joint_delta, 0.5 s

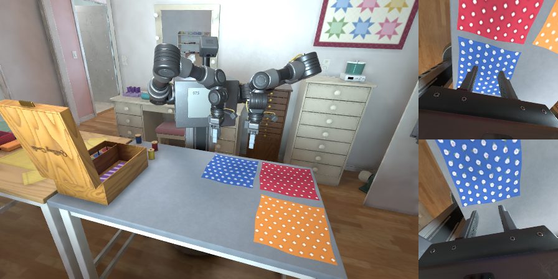R joints 122 -3 -96 123 -65 22 158, 327 16 162, 0 0 -100, 89 -46 0, 45. L joints 123 26 -108 129 -69 21 74, 409 172 162, 0 0 -100, 88 -47 0, 45. Torso joints 658. Base. Camera 1242 -209 590, -89 18 -42, 19 98 3

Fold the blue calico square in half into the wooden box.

R383457403495511354503500 L375474437489529343490500 B500500500
